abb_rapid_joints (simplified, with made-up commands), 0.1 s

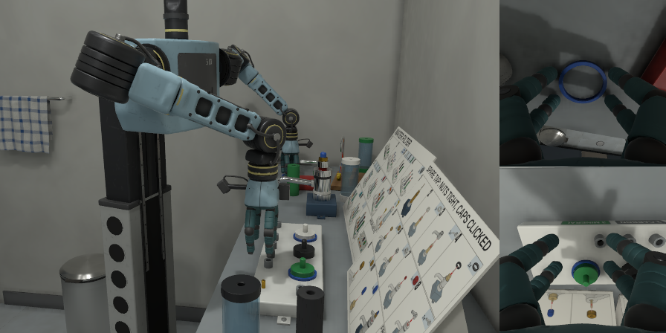R joints 101 61 -124 118 83 -66 -48, 399 -248 101, 0 0 -100, -26 97 0, 50, tips 18 -33 131, 19 33 131, -19 33 131, -19 -33 131. L joints 72 115 -117 99 -88 45 -79, 174 592 17, 0 0 -100, 50 -87 0, 54, tips 18 35 131, 19 -35 131, -19 -36 131, -19 35 131. Torso joints 785. Base. Camera 709 -1014 464, -39 89 -24, 92 40 0
T_ROB_R: MoveAbsJ [101.1,61.2,-123.8,118.1,83.2,-66.4,-48.3], v10, fine, tool0;
T_ROB_R: g_MoveTo 50.1;
T_ROB_R: Set_thumb [18.2,-33.2,130.6];
T_ROB_R: Set_index [18.6,33.1,130.7];
T_ROB_R: Set_middle [-18.6,33.3,130.9];
T_ROB_R: Set_ring [-18.6,-33.4,131.0];
T_ROB_L: MoveAbsJ [71.6,115.3,-117.2,99.2,-87.9,45.5,-79.0], v10, fine, tool0;
T_ROB_L: g_MoveTo 54.3;
T_ROB_L: Set_thumb [18.4,35.2,130.8];
T_ROB_L: Set_index [18.6,-35.3,130.8];
T_ROB_L: Set_middle [-18.6,-35.7,130.8];
T_ROB_L: Set_ring [-18.6,35.2,131.0];
Set_torso [785.0];
Set_base [0.0,0.0,0.0];

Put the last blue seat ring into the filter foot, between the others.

T_ROB_R: g_MoveTo 50.8;
T_ROB_R: Set_thumb [18.2,-33.4,130.6];
T_ROB_R: Set_index [18.6,33.7,130.6];
T_ROB_R: Set_middle [-18.6,32.9,130.9];
T_ROB_R: Set_ring [-18.6,-33.0,131.0];
T_ROB_L: MoveAbsJ [71.4,115.5,-117.1,99.8,-88.3,45.4,-78.5], v30, fine, tool0;
T_ROB_L: g_MoveTo 54.4;
T_ROB_L: Set_index [18.6,-36.0,130.8];
T_ROB_L: Set_middle [-18.6,-35.6,130.9];
T_ROB_L: Set_ring [-18.6,35.4,131.0];
